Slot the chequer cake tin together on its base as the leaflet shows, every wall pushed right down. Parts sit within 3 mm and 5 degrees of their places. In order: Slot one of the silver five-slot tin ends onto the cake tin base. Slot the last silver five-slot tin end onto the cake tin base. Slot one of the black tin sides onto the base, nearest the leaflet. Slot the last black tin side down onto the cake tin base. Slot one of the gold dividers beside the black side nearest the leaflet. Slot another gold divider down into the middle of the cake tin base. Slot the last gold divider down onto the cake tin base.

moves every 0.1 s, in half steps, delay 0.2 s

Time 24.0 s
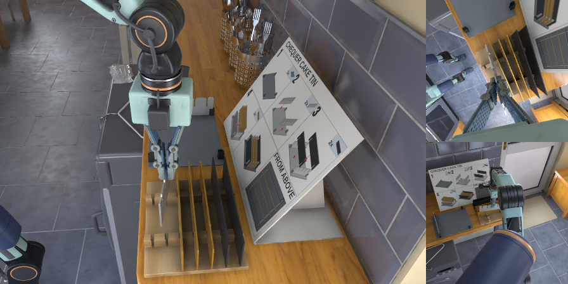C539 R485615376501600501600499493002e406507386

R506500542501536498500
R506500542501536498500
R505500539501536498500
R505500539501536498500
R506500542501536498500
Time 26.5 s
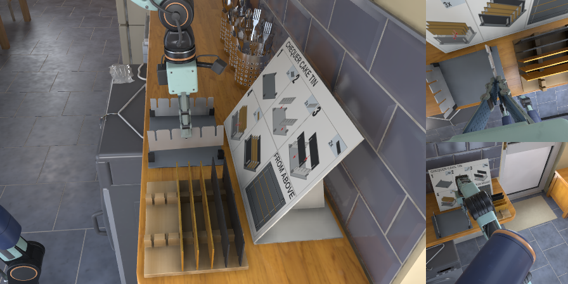C539 R491625421506600500511499401002e409515415

R500508500
R502516501502500501500
R503520500
R501516498
R497512500
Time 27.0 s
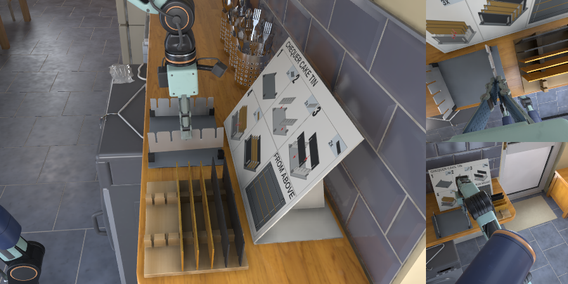C539 R492627421506600501511500401002e410516415

R496512502
R497512500499500502500
R502512501499500504500
R504514501499500507500
R506520500501500508500
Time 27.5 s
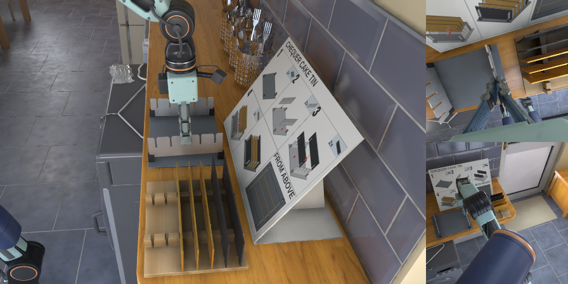C539 R491631421505600500511500401002e412517416

R504522498
R501518498
R500510500
hold
hold
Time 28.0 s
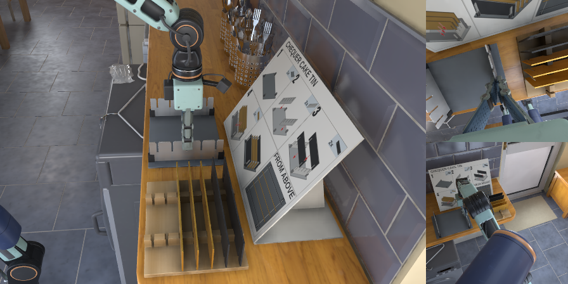C539 R492635421500600501511501401002e416522416

R500508500500500500510
R500508500500500500508
R500508500
hold
hold
hold
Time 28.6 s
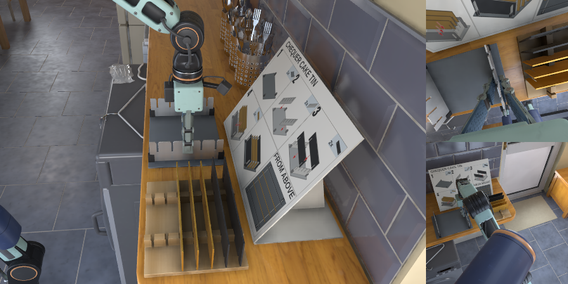C539 R492636421500600501511501401014e416522416

R500484500
R500466500
R503446497498498499500
R504436493500492500500
R512442481500480500500
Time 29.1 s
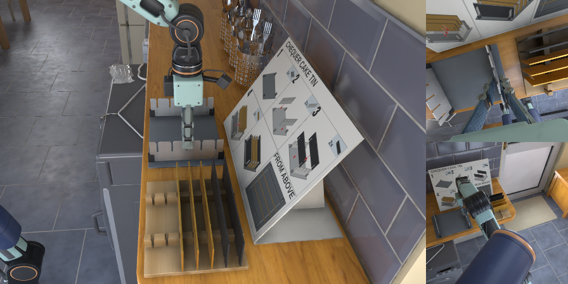C539 R492631421501600501511500401014e415520416

R518460468499470502500
R522480460499464502500
R522492460500462500500e514506478
R522498460500464500500e514508481
R520498462500464500500e517510478
